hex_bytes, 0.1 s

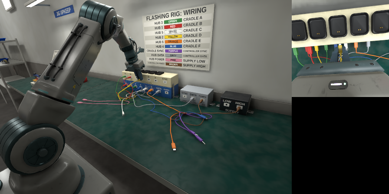R -62 272 924, 21 94 26, 77 0 -63, 12. Base. Camera 382, -4 40 92, 100 9 0

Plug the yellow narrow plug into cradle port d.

82F806811800800800FFF800800800
